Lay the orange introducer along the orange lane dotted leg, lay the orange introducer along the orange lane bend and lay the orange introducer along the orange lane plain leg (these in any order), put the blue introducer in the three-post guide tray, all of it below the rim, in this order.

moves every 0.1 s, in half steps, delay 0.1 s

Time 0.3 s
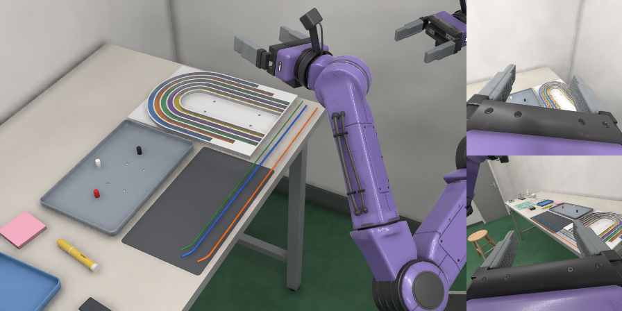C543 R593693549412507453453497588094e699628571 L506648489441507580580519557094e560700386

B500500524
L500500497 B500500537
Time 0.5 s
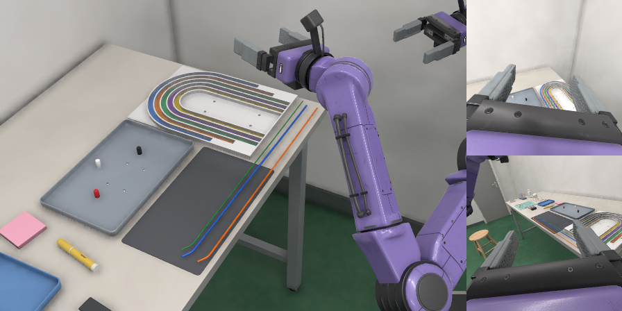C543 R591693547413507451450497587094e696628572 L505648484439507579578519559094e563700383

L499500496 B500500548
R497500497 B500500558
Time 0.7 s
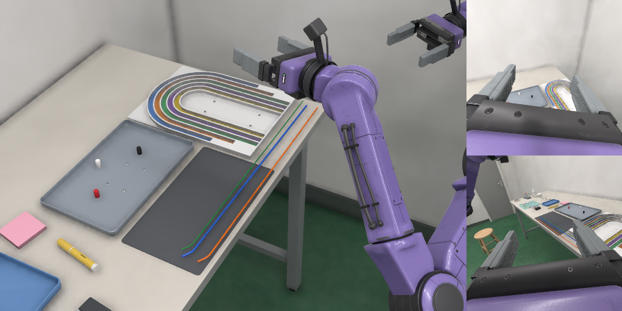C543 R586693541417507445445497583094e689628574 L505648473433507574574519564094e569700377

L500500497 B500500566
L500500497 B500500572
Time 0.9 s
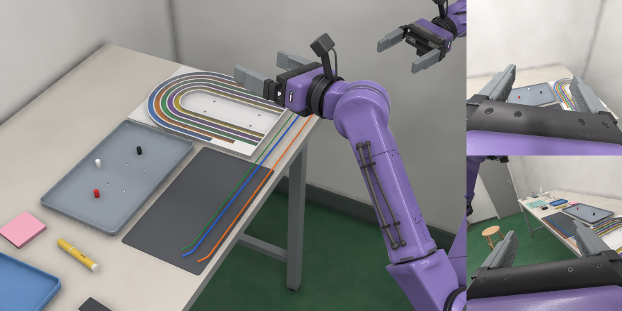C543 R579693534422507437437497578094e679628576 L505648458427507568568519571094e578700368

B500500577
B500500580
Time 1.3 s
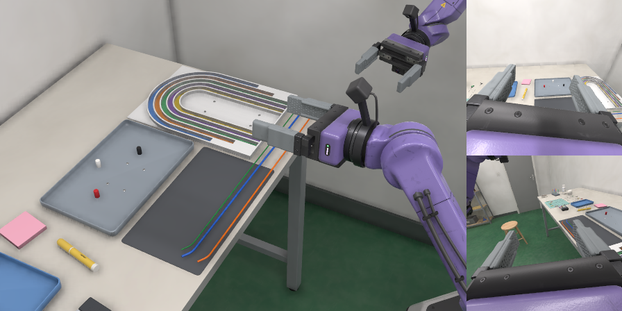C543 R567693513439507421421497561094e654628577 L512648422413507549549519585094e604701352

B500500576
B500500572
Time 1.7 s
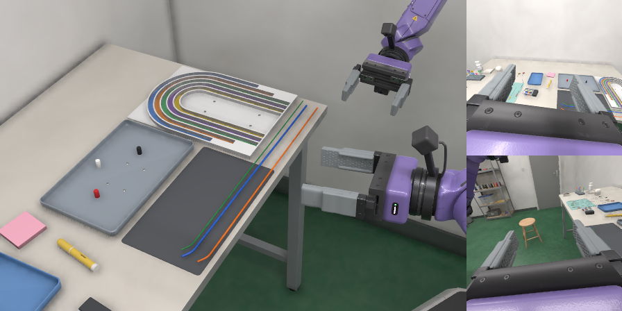C543 R560693492457507410410497543094e632628572 L525648391405507530530519593094e630701342

L500498503 B500500547
B500500536
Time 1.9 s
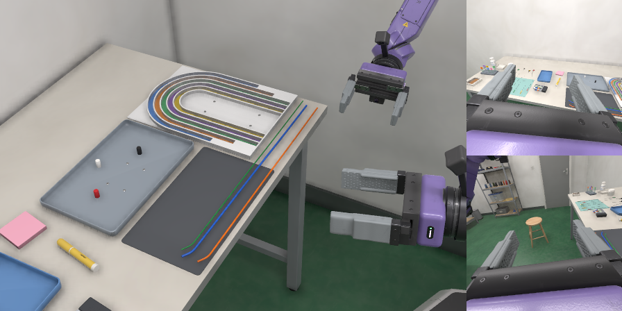C543 R558693484463507407407497536094e624628570 L531648382403507523524519595094e640701340

L499498504 B500500524
R500500503 B500500512
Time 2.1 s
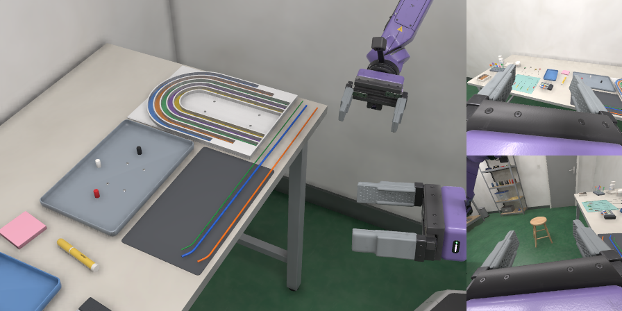C543 R558693480467507406406497533094e620628568 L535648377402507519520519596094e645700339

R501500504 L497500503 B504500503
B514500500
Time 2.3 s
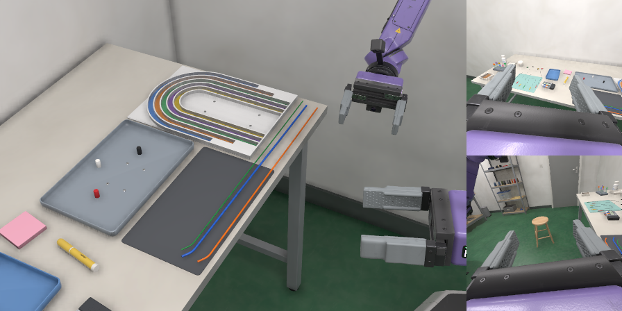C543 R558693479468507406405497532094e619628568 L535648376402506518519519596094e645700339

B527500499
B540500500
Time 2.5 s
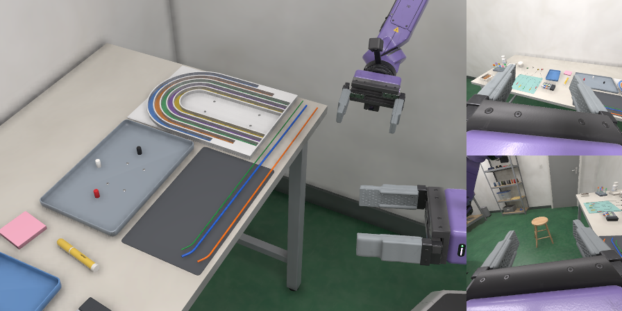C543 R554693480468507406405496532094e614628569 L531647377402506518519519596094e640700340

B550500500
L493504501 B558500500
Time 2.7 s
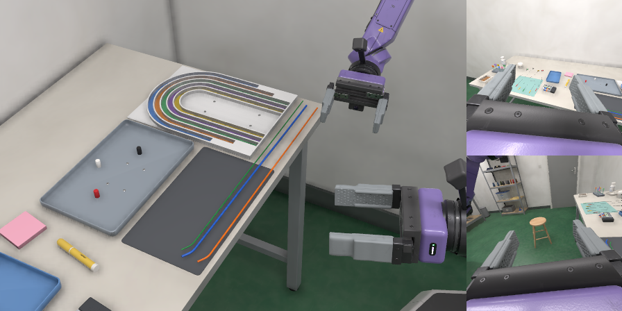C543 R543693481468507406405497532094e604628570 L520648377402507518519519596094e630700340

B563500500
B566500500
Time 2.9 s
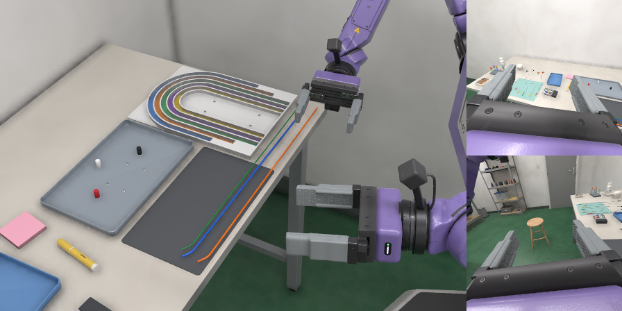C543 R530693482468507406405497532094e591628571 L507648378402507518519519596094e617700341

B565500501
B562500501
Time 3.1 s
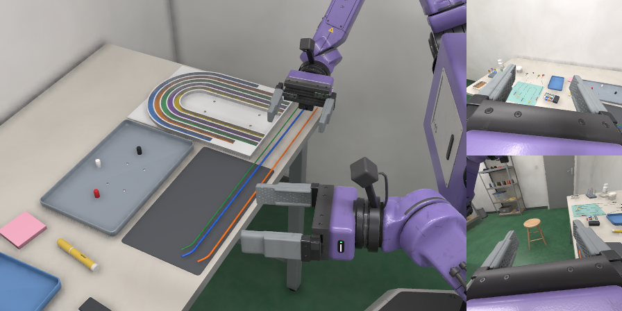C543 R515693483468507406405497532094e577628572 L493648380402507518519519596094e603700342

B556500500
B548500500
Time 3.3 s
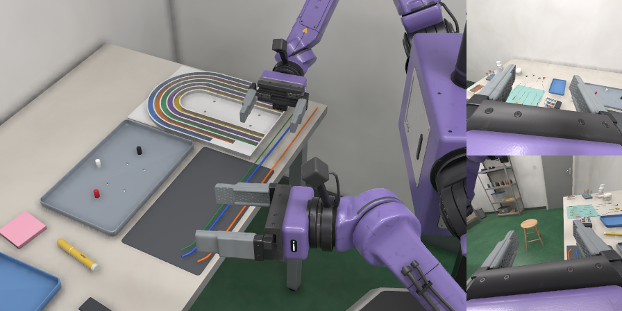C543 R503693484468507406405497532094e565628572 L480648380402507518519519596094e591700343

B538500500
B525500500
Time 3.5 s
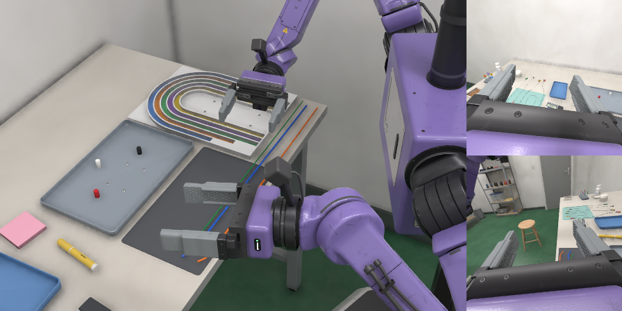C543 R494693484468507406405497532094e557628573 L472648381402507518519519596094e583700344

B512500500
B503500493
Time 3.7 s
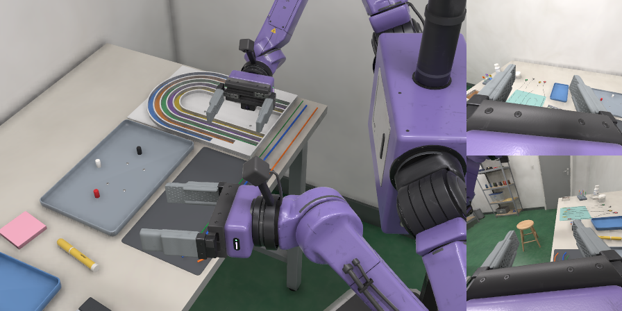C543 R491694485468507406405497532094e553628573 L468648381402507518519519596094e579700344

B500500479
L503498503 B499500461
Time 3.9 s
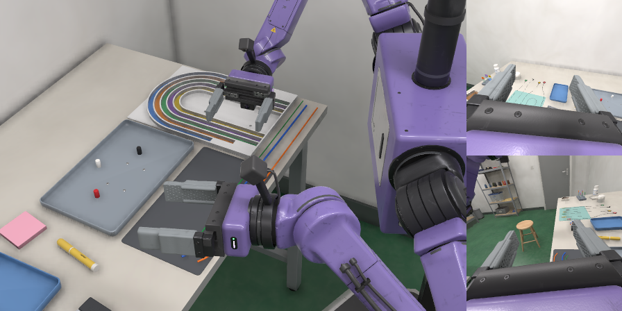C543 R492693487466507406406497534094e556628574 L468648384402506520521519596094e576700345

L494500506 B499500447
R497502506 L493500507 B500500436
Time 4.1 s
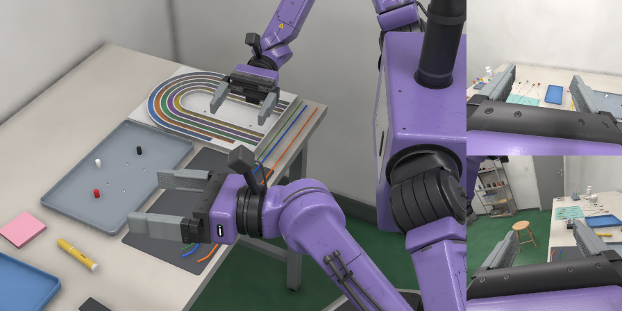C543 R493693494459507409409497541094e563628577 L461648394404507528528519594094e567700346

B500500431
B500500431
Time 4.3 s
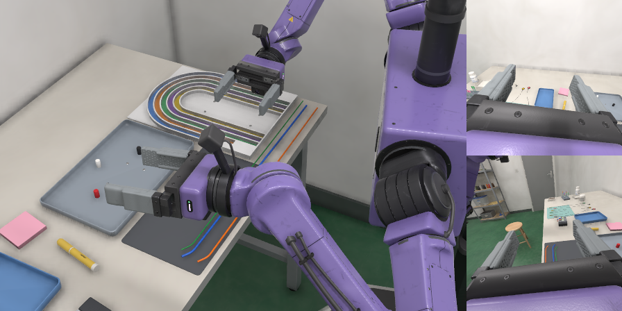C543 R496693505450507414413497550094e574628580 L453648408407507537538519591094e554700350

B500500437
B500500446
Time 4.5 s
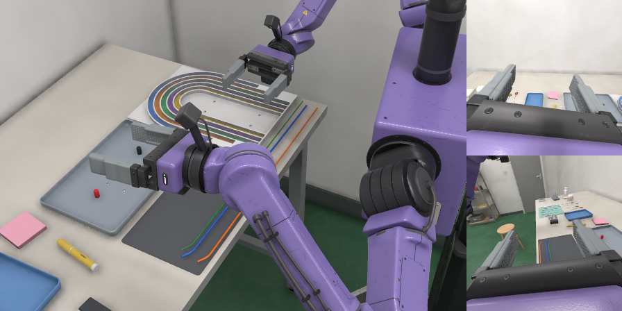C543 R499693515442507419419497558094e584628581 L447648423411507546546519587094e542700355

B500500461
B500500478
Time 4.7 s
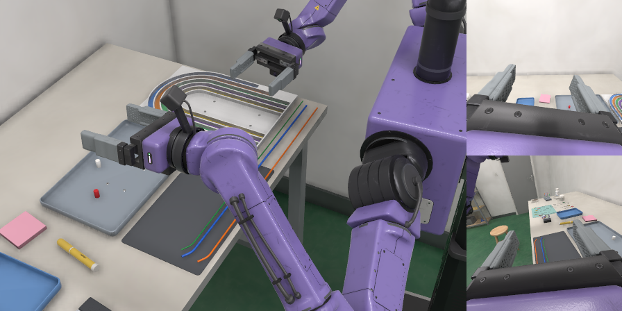C543 R502693521437507423423497563094e591628582 L444648432414507551552519583094e534700358

R500498497 L501500496
R499498496 L501500493
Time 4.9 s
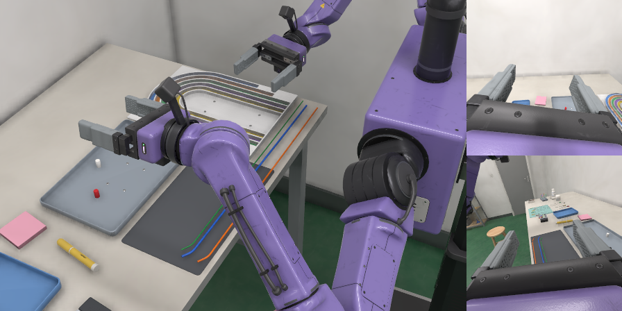C543 R503693522436507424423497564094e593628582 L444648434415507552553519583094e533700359

hold
hold
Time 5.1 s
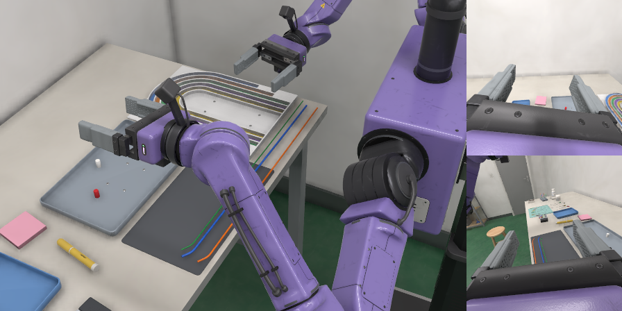C543 R502693522436507424423497564094e592628582 L444648433415507552553519583094e533700359

hold
hold
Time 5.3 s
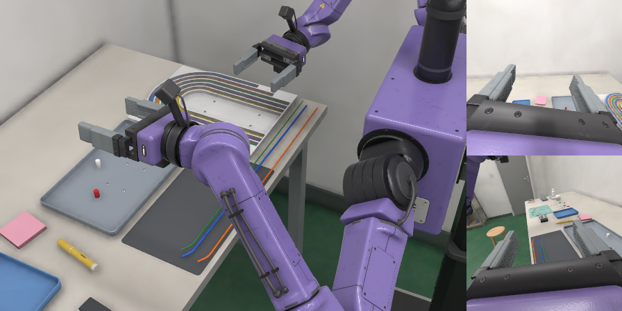C543 R502693522436507424423497564094e592628582 L444648433415507552553519583094e533700359

R499484504504508499500 L507524501494504500500
R497470508510516499500 L513550504487510499500
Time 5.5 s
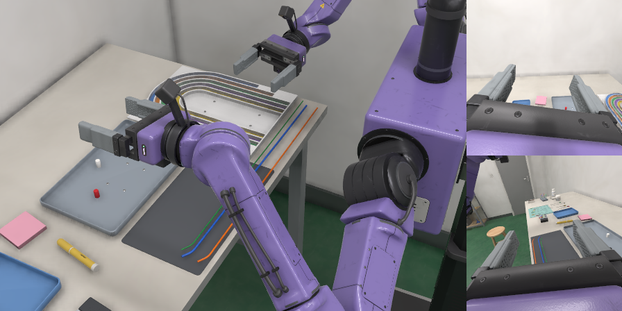C543 R502693522435507424424497565094e593627582 L444648433415507553553520582094e534701359

R496456513513524499500 L521580504479516496500
R496452513513526499500e569474473 L528598503473520496500
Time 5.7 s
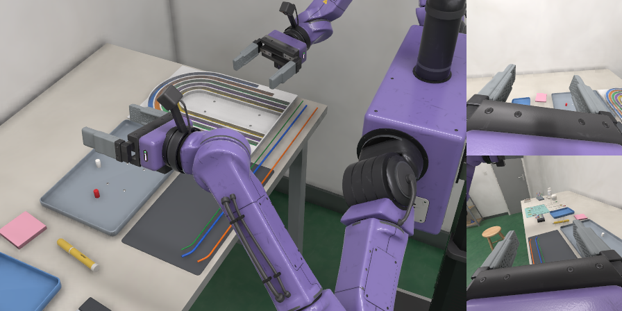C543 R502689523430511429428495570094e598624579 L445655434418511556556524579094e537704359

R493458513511524497500e571510522 L534608503470522496500
R494464514511520497500e571552570 L535612501470524496500
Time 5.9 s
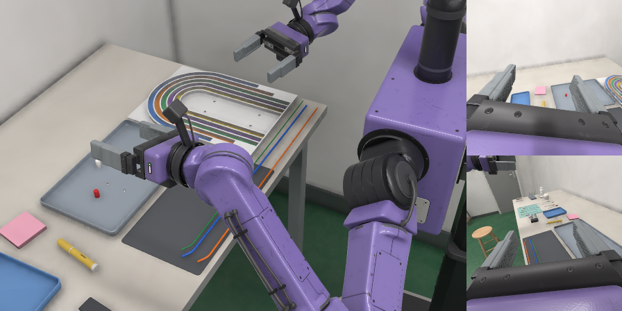C543 R501685524425514435434492575094e604624578 L448664434421517559561530573094e542708359

R494470520513518496500e565566582 L540610500469524494500
R496474524514518494500e554562565 L544606496469524492500
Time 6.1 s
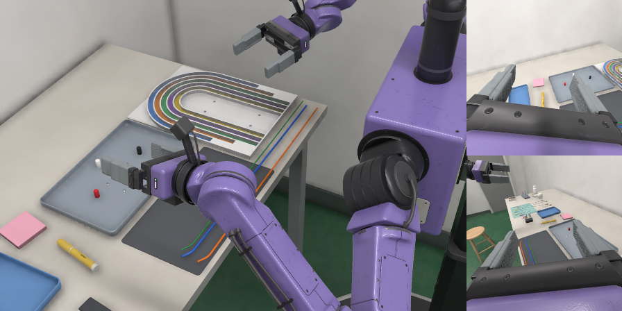C543 R501682525422517440438490578094e610630586 L451674434426523563567536565094e547711360

R493486527517516491500e534542539 L554598488469524492500
R489504528517512489500e516530527 L558590478470524490500
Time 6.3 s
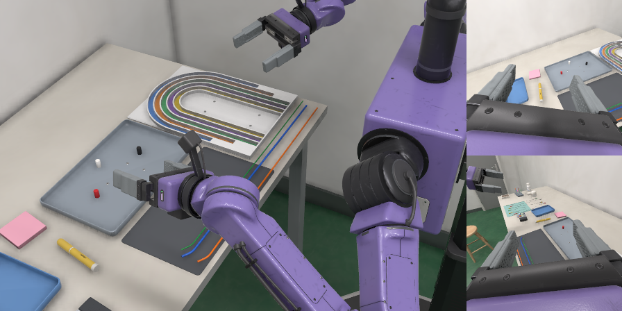C543 R500680528419521445442488581094e614634590 L456683433431531566572540557094e553713360

R485530527511504489500e493546541 L561576473472522489500
R482554524507494490500e474598575 L562564471472522489500
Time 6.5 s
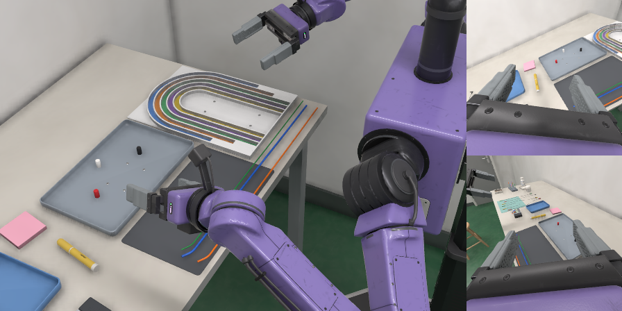C543 R499682530419526448443486581094e614637593 L461690431436538567577543548094e558715361

R482562521500490494500e469650596 L566548467473522487500
R485560521497490497500e475664585 L568536463473522485500
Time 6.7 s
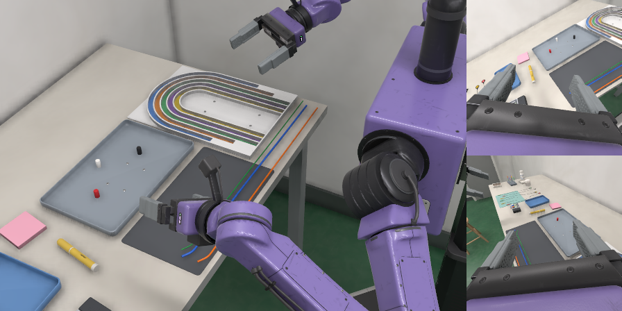C543 R497688531421529445440487579094e611648601 L467695428442546568581544540094e563715362

R487554518496492501500e485642558 L565522460473522482500
R493548510497492503500 L558510462473520479500
